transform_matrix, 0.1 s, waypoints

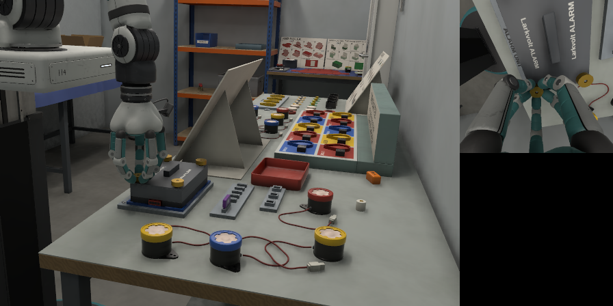R 370 -113 871, 0 -1 -100, 36 -93 1, 20, tips 0 -17 146, 17 -5 146, 10 15 146, -11 15 146, -16 -5 145. Base. Camera 761 -900 1168, -24 93 -28, 97 26 4
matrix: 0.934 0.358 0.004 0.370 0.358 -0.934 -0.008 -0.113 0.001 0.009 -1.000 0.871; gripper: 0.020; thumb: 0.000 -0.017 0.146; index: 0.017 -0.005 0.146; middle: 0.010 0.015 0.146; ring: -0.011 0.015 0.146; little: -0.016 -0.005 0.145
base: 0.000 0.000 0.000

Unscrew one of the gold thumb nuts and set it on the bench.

matrix: 0.669 0.743 0.006 0.370 0.743 -0.669 -0.005 -0.114 0.000 0.008 -1.000 0.873; gripper: 0.005; thumb: 0.000 -0.008 0.141; index: 0.003 -0.002 0.139; middle: 0.003 0.003 0.138; ring: -0.003 0.005 0.139; little: -0.004 -0.001 0.138
base: 0.001 0.001 -0.001
